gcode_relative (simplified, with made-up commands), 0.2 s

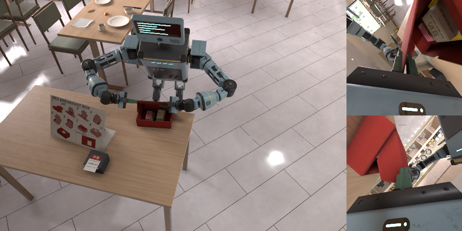R 438 -147 168, -29 89 -35, -78 -1 62, 0. L 436 33 166, -20 -93 -31, 78 4 -63, 12. Base. Camera 1593 286 1410, -65 -10 -76, -14 99 0

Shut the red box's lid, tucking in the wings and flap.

T1 G91 G1 X0.3 Y-12.2 Z-0.4 A0.0 B0.1 C0.3 S16.0
T2 G91 G1 X0.0 Y0.0 Z0.0 A0.0 B0.0 C0.0 S0.0
